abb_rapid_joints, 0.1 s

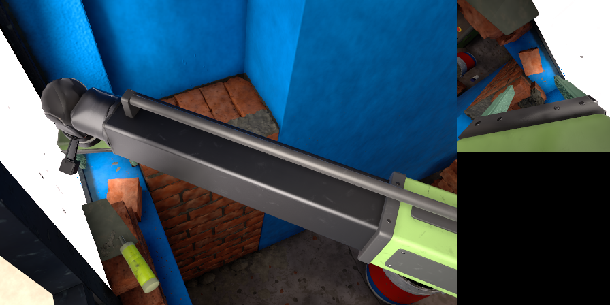R joints -42 368 -10 -85 -117, 755 580 202, 18 -7 -98, 34 94 0, 100. Torso joints 840. Camera 219 539 944, 50 -23 -83, -41 -91 1
MoveAbsJ [-42.3,368.5,-10.1,-84.8,-117.3], vmax, fine, tool0;
g_MoveTo 99.6;
Set_torso [840.5];

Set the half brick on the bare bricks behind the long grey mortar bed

Set_torso [812.6];
